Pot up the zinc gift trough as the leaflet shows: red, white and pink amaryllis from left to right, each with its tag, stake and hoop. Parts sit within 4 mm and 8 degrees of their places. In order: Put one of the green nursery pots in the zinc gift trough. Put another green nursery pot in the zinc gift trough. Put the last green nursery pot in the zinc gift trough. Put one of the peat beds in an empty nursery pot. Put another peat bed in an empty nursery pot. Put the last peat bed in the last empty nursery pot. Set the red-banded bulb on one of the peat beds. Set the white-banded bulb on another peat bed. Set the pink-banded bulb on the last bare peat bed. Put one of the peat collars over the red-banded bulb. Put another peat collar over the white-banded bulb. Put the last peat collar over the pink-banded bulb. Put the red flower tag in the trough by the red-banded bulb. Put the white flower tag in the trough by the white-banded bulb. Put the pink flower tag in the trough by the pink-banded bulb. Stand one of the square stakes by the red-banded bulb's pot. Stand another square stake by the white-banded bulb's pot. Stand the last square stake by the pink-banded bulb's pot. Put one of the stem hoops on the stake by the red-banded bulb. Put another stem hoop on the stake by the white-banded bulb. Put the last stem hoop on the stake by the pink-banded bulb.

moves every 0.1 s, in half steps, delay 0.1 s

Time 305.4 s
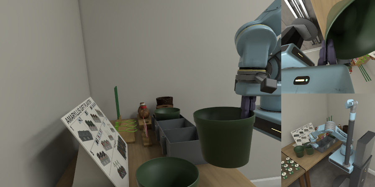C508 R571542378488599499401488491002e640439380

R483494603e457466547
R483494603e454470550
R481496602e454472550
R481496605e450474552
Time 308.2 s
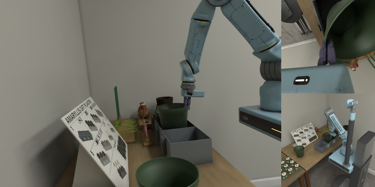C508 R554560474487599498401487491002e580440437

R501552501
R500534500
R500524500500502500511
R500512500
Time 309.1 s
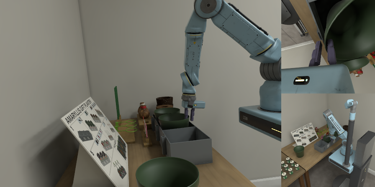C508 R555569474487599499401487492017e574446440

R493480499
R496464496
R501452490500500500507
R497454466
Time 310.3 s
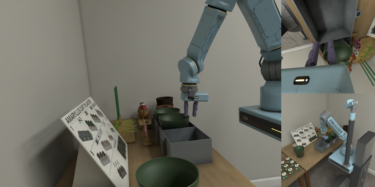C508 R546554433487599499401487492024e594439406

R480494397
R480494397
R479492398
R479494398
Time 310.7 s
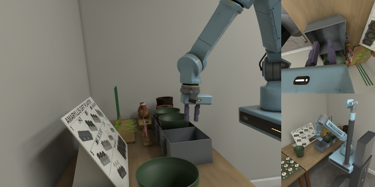C508 R542553413487599499401487492024e600442395

R480494400
R479494398
R480494397
R480494400e521542450
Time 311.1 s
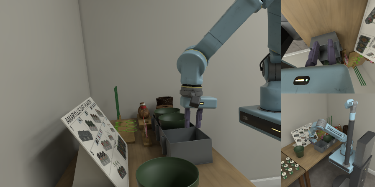C508 R537551388487599499401487492024e608451380

R479494398500498500500
R480500400
R480502403
R482508415
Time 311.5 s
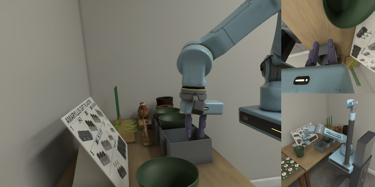C508 R533551367488599499401488491024e610460371

R486512434
R492514456499500499500
R495514476
R497510492
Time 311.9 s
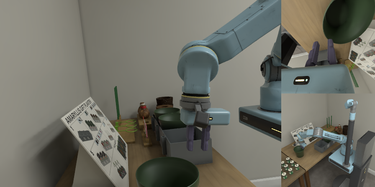C508 R531553356488599499401488491024e609467367

hold
hold
R500498500
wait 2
R500510500
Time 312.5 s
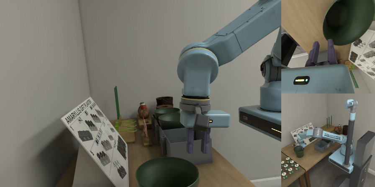C508 R531554356488599499401488491024e609467367

R499522501
R497538500
R497550500
R499554501501500501500
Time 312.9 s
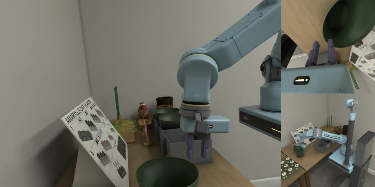C508 R530558356488599499401488491024e608470367

R499548501
R503538500
R504524501
R504512501
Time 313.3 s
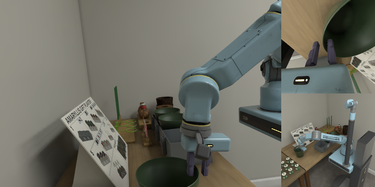C508 R530569356488599499401488491024e605476365

hold
hold
R500500500500500500476
hold
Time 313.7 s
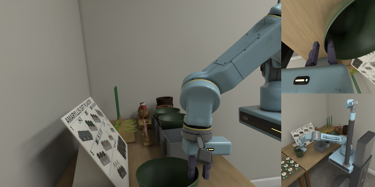C508 R531570356488599499401488491023e605476364

hold
hold
hold
hold
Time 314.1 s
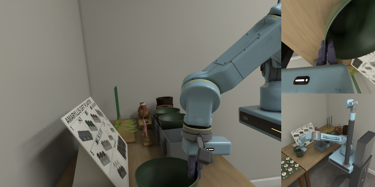C508 R531570356487599499401487491003e605476364

R500494500
R500484500
R500468500
R500450500
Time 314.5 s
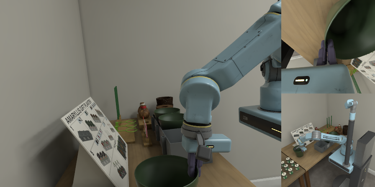C508 R531567356488599499401488491003e606474365

R500446500e514474505
R500460500
R500478500
R500490500
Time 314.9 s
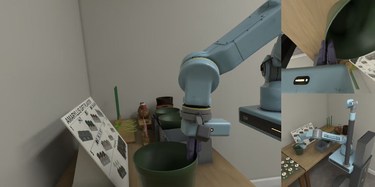C508 R531558356488599499401488491003e608469366

hold
hold
hold
R501490501
R502480507
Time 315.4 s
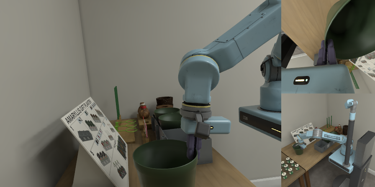C508 R531558356488599499401488491003e609469366

R507464524
R513454541
R523454565
R528460586
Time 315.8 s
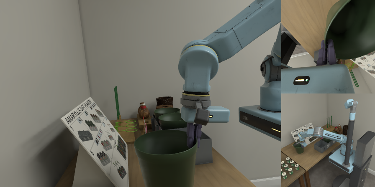C508 R533549362487599499401487491003e612459371

R532470596
R534478600500500500500
R535484601e508446547
R535486604e506452548
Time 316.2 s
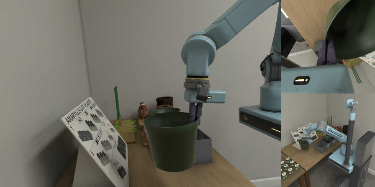C508 R539544380487599499401487491003e614449379

R535488601500500500500e502452552
R535488601e499454558
R534488603500502500500e497456561
R534490603e495460562
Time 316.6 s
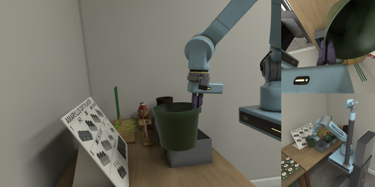C508 R548541405487599498401487491003e614436394

R535492601500500500500e494462564
R534496597e491468564
R529502585e487476557
R523508570e484484545
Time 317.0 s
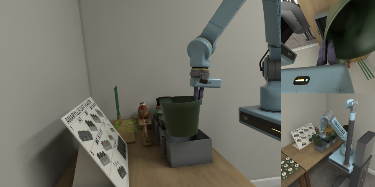C508 R555539427487599498401486491003e612428408

R515512545e483494528
R509512525e486500514
R504508510
hold
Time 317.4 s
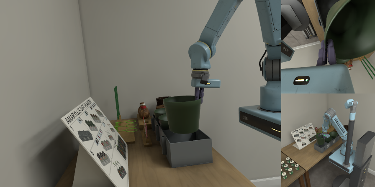C508 R559542436487599498401487491003e609428412

hold
hold
R497510500499500501500
R497524500
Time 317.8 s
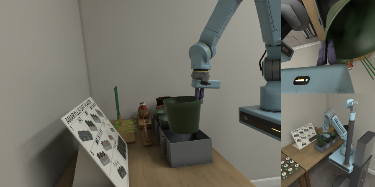C508 R558542436487599498401486491003e609428412

R497544500
R499562499
R499576499
R500578500e428546505
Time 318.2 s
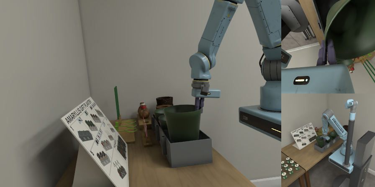C508 R558556436486599498401486491003e597434414

R500566500
R500552500
R499536501
R500524500499500501511
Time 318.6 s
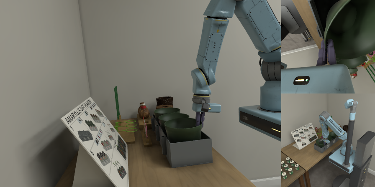C508 R558568436486599497401486491003e586443412

R500514500
hold
hold
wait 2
R497490500
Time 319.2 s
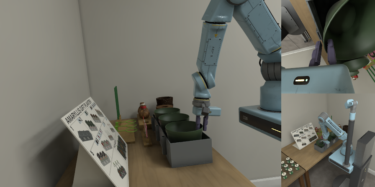C508 R558570436486599497401485491017e585445411

R494478500
R496462504500502500500
R500450514501506499496
R495452542500514497500
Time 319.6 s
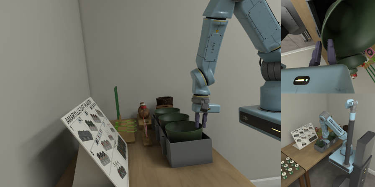C508 R557564437486599497401486492017e590438416

R488466572500524497500
R480480595500530497500
R480488603500530497500
R479492608500532494500
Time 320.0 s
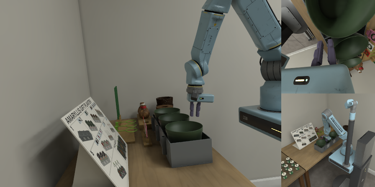C508 R555557450487599499401487507013e590436421

R480494606500532494500
R479496608500532497500
R479496608500532497500
R480496606500532497500
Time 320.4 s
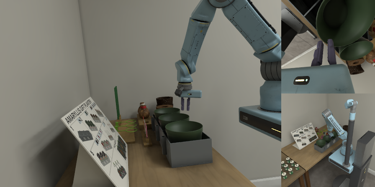C508 R550555477491600502406491534013e578443432

R480496606499532496500e455540546
R479496608497532497500e455544549
R477496606499532499500e458542554
R480496606500532497500
